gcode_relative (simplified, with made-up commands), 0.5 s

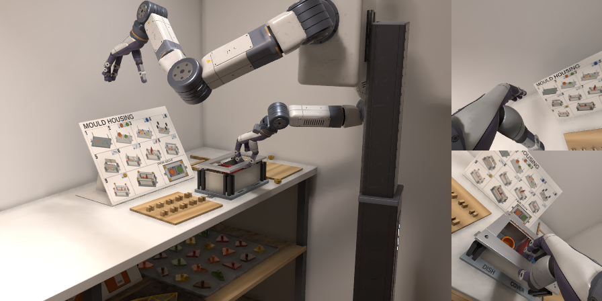R 379 -199 107, 10 -9 -99, 96 -25 13, 22, tips 15 29 124, 23 66 125, 7 66 126, -10 43 56, -22 42 51. L 671 100 427, 0 0 -100, -100 5 0, 96, tips 15 12 123, 21 -106 124, 4 -106 125, -13 -107 122, -28 -104 102. Base. Camera -283 1721 666, 35 -90 -25, -93 -36 0

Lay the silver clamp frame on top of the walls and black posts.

T1 G91 G1 X1.4 Y-3.9 Z-0.8 A0.0 B0.0 C0.0 S6.8
T1 M100 (thumb) 0.5 -1.3 1.2
